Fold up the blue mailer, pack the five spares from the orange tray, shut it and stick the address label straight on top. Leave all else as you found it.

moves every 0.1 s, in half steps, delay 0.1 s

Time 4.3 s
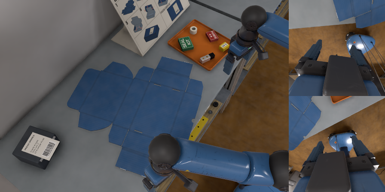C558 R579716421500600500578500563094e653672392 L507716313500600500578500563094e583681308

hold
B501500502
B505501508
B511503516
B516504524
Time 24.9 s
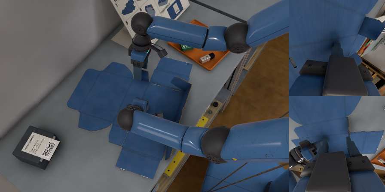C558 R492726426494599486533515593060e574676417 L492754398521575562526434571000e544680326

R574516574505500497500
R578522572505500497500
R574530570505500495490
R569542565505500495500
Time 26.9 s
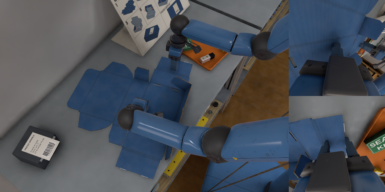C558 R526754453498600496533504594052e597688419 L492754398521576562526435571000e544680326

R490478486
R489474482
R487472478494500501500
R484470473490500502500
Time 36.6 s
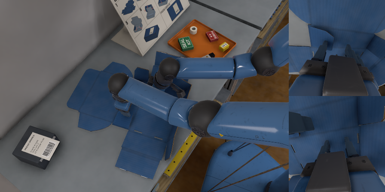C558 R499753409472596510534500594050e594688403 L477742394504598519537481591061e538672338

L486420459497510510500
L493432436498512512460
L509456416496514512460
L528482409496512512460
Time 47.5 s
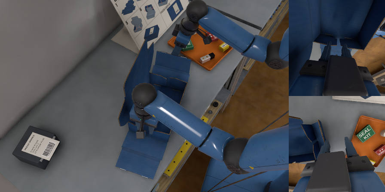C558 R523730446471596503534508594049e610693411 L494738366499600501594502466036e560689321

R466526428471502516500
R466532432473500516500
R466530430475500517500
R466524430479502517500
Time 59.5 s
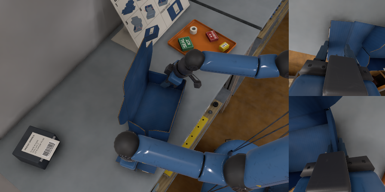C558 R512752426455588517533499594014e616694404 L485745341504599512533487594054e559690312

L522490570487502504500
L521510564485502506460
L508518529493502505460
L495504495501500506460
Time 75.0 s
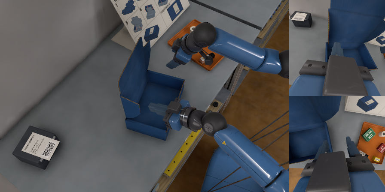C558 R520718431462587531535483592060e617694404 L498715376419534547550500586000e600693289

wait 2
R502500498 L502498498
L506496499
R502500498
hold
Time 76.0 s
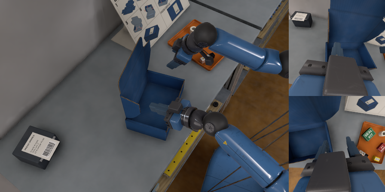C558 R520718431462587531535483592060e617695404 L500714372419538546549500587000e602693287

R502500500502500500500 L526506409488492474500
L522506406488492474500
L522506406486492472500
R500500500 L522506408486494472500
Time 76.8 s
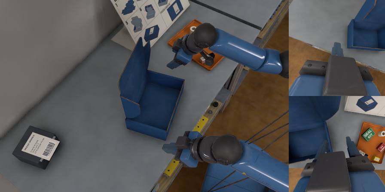C558 R520718431462587531535482592060e617695404 L511717336437572529540498592000e620688289

L498502498
hold
R503500507498502500500
R519508537494510499500
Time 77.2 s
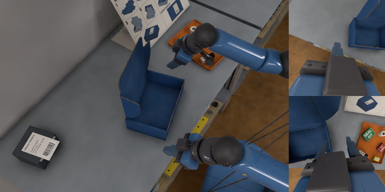C558 R520718431462587531536483592060e617695404 L511717336437573528539498592000e620688289

R536516570492516499500
R545520588490516500500
R547522592492516501494
R547524592492516499500
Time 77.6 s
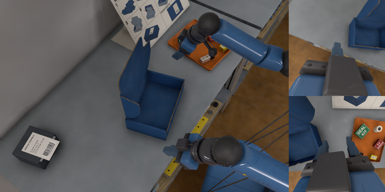C558 R529722449466589529547489588060e621695405 L511717336437572528539498592000e620688289

R547522590492518499500
R545520590494518499500
R545520592494520499500
R547518594494522499500
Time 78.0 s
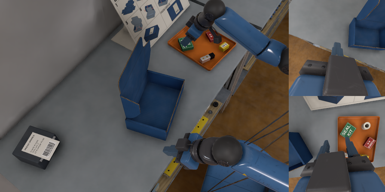C558 R540727470470591528558494581054e620695408 L511717336437572528539498592000e620688289

R545518594492522499500
R543518593492524499500
R539522593494526499500
R527534579494524499500
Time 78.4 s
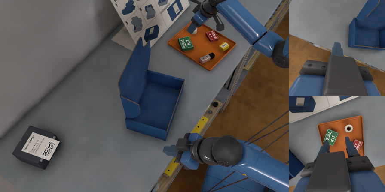C558 R549732491476593527572499569054e616693416 L511717336437572528539498592000e620688289

R513540559494518499500
R505526533498510498500
R500508510500504498500
hold
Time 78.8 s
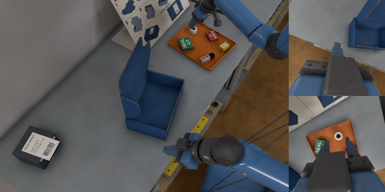C558 R551738500479594526578500562054e613692422 L511717336437573528539498592000e620688289

hold
hold
R501528508500502500500
R500556516
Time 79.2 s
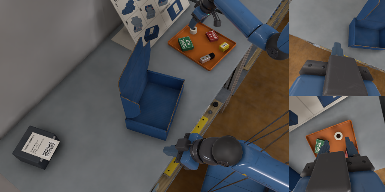C558 R551740500479594527579500562054e613692422 L511717336437572528539498592000e620688289

R497558518
R494548515
R493532509
R495518503
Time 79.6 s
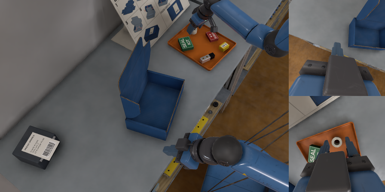C558 R550751503479594527579500562054e611691425 L511717336437572528539498592000e620688289

R498508502
R500502500
hold
R500500500500500500473
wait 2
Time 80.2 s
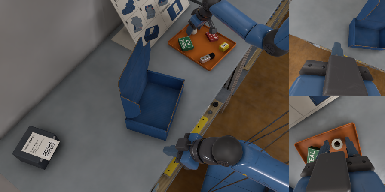C558 R549752504479594527579500562054e611691425 L511717336437572528539498592000e620688289

hold
hold
hold
hold
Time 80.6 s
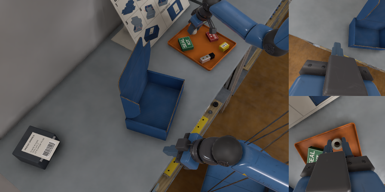C558 R549752504479594527579500562032e611691425 L511717336437572528539498592000e620688289

hold
R503472496
R502446488500498500500
R492438462500492500500
R482442435500488500500
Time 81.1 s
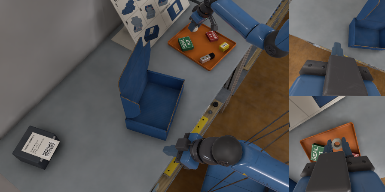C558 R549743500478594527577500564032e612692422 L511717336437572528539498592000e620688289

R472454415500486500500
R466468404498484502500
R462478401498484502500
R460480401500486500500
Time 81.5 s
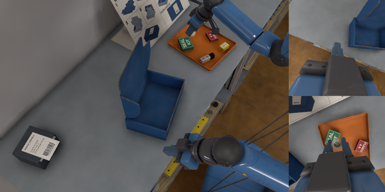C558 R542734479475594524569500572032e616694413 L511717336437572528539498592000e620688289

R460482401500486500500
R463484399498486500500
R463484399498486500500
R463484399498486500500
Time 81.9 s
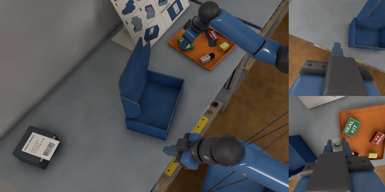C558 R533730454473594521561500580032e618695408 L511717336437572528539498592000e620688289

R461486399498484502500
R460490401500484502500
R460494401500486500500
R461498399498486500500
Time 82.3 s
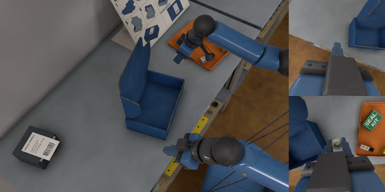C558 R525728435470594518552500585032e617695405 L511717336437572528539498592000e620688289

R461504399498486500500
R461514399500486500500
R462528403500484500500
R465542412498484500500
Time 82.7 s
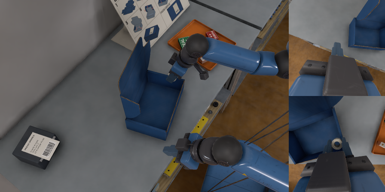C558 R517731413469594515543499590032e613694403 L511717336437572528539498592000e620688289

R473560427498488500500
R478574444500488500500
R487570466
R496556485498494502500
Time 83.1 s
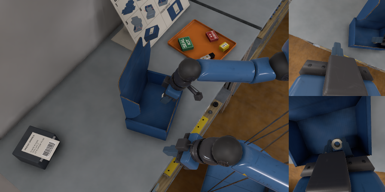C558 R512746400469594513535499594032e610693401 L511717336437572528539498592000e620688289

R501540496
R500530500500500500514
R500516502
hold
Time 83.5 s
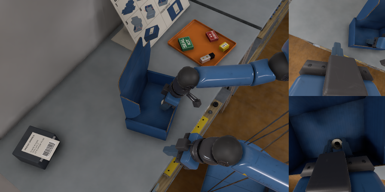C558 R512752400468594512534500594033e610693401 L511717336437572528539498592000e620688289

R500500500
hold
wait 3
R507468497
R517436496
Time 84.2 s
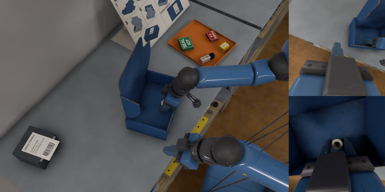C558 R512750400468594512534500594046e611694401 L511717336437572528539498592000e620688289

R525422510498504500500
R534424529498510498500
R549446550499514496500
R563472564499514496514
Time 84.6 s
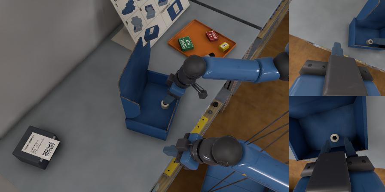C558 R518735404469594512539501592046e616694402 L511717336437572528539498592000e620688289

R570488573499514496500
R572498574499514496500
R572504572499514496500
R574506574499514496500
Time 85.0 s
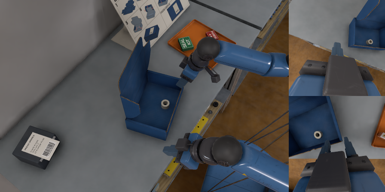C558 R534733420473595514548501588060e628695402 L511717336437572528539498592000e620688289

R572506574498514498500
R572506572498514498500
R572504574499514496500
R570502573499512496500
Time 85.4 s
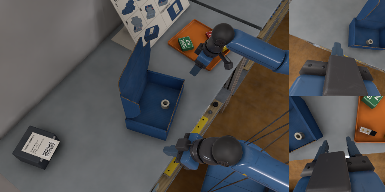C558 R550734436476596514557502582060e637695399 L511717336437572528539498592000e620688289

R570500573501514496500
R572498574501514496500
R572496575499514496500
R570494575499514496500
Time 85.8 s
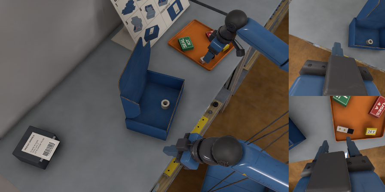C558 R565734452480597515565502576060e638694394 L511717336437572528539498592000e620688289

R568494575499516494500
R566500575499516494500
R553516567501516496500
R536528554501514496500
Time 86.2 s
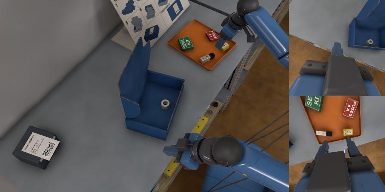C558 R580734468484598515574501568060e633695395 L511717336437572528539498592000e620688289

R520520529
R507506509500502498500
hold
hold
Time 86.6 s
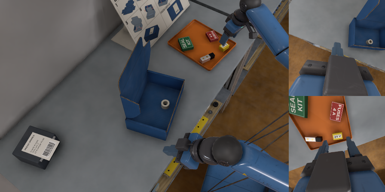C558 R583737474487598516577500564060e631695397 L511717336437572528539498592000e620688289

R500530502500502500500
R499560506
R497562508500502500500
R495548507
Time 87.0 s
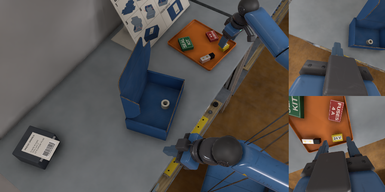C558 R583746474487598516577500563060e631695397 L511717336437572528539498592000e620688289

R497534506
R497520504
R498508500
hold
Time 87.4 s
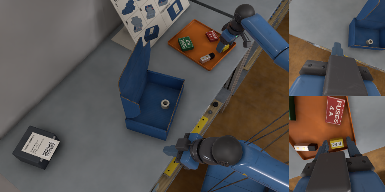C558 R582752476487598516578500563060e631695398 L511717336437572528539498592000e620688289

hold
R500500500500500500473
hold
hold
hold
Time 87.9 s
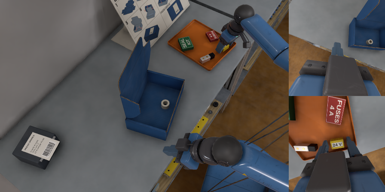C558 R582753476487598516578500563060e631695398 L511717336437572528539498592000e620688289

hold
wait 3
R502500500500500500494
hold
R500500500
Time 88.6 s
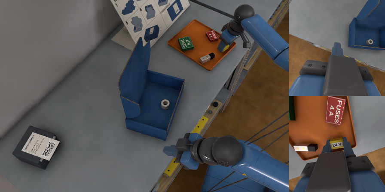C558 R582753476487598516578500563039e631695398 L511717336437572528539498592000e620688289

hold
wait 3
R500474498
R497448493502498500500
R482438473502492502500
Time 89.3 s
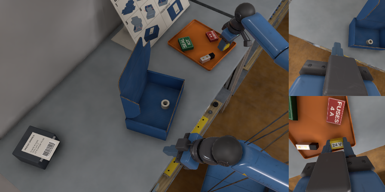C558 R582747475487598517577500564039e631695397 L511717336437572528539498592000e620688289

R463438452503488505500
R445450437503488505500
R434466429503488505500
R430476429503486505500
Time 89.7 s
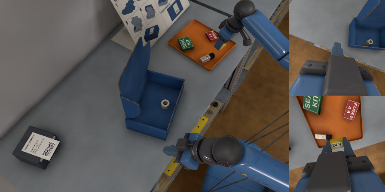C558 R571736462482597519571499570039e636695395 L511717336437572528539498592000e620688289

R428480426503486507500
R428482426503488507500
R428486425503488505500
R428486425503486505500
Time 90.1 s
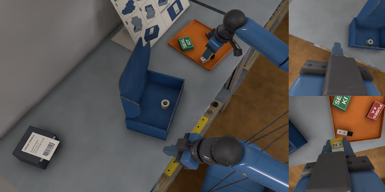C558 R555732445477595520564499577039e637695398 L511717336437572528539498592000e620688289

R426488424501486504500
R426488424501488504500
R428490425502488502500
R429494423500486502500
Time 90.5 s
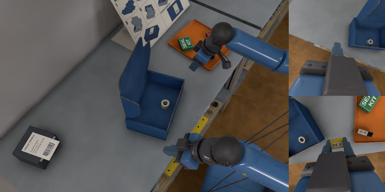C558 R539729428473594520556499583039e631695402 L511717336437572528539498592000e620688289

R429496421500486502500
R431498421500488500500
R433502419498488500500
R436510417498488500500
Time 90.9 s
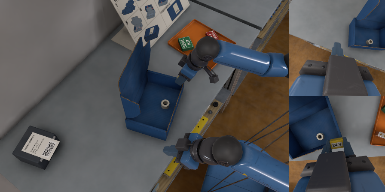C558 R523729408471594517547499588039e618695402 L511717336437572528539498592000e620688289

R436518417498488500500
R440528418498486500500
R447540423498486500500
R457556435498488500500
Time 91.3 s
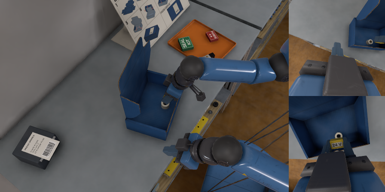C558 R511735393471595514539499592039e606692398 L511717336437572528539498592000e620688289

R467566449498490502500
R480562471498492502500
R492552489
R498540498
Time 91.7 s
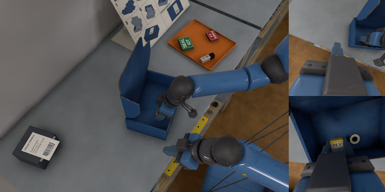C558 R506749385470595511534500594039e602691396 L511717336437572528539498592000e620688289

R500528500500498502513
R502514500
R502504500500500500500
hold
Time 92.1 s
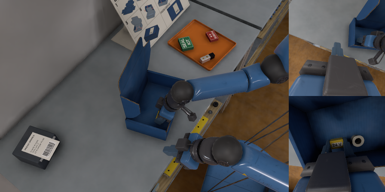C558 R507752385469594511534500594046e602691397 L511717336437572528539498592000e620688289

hold
hold
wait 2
R507468497
R514436498
